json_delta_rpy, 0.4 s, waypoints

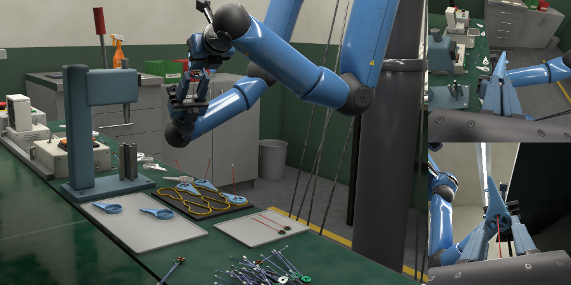R 438 -6 289, -7 64 77, 100 10 1, 39. L 437 7 329, 7 -90 -43, -100 -8 1, 7. Base. Camera 740 1178 426, -28 -93 -24, -96 28 1

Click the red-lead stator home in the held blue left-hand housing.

{"right": {"grip": 0.00}, "left": {"position": {"x": 0.7, "y": -5.6, "z": -6.7}, "grip": 0.09}, "base": {"forward": 0.2, "left": 0.1, "turn_left": 0.0}}
